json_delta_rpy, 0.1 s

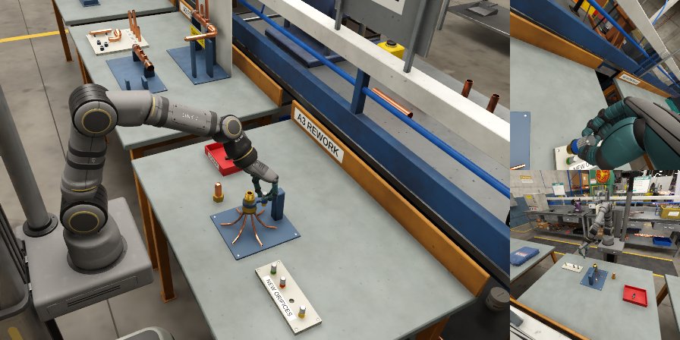R 495 -94 226, 0 0 -100, 66 -76 0, 7, tips 12 27 104, 21 48 105, 6 45 105. Base. Camera 55 -862 1024, 37 69 -63, 89 -45 3

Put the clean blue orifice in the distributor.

{"arm": {"position": {"x": 1.2, "y": 20.9, "z": -1.8}, "rotation": {"roll": 0.1, "pitch": -0.1, "yaw": -1.1}, "grip": 0.00, "thumb": {"thumb_x": 0.0, "thumb_y": 1.5, "thumb_z": -0.5}}}
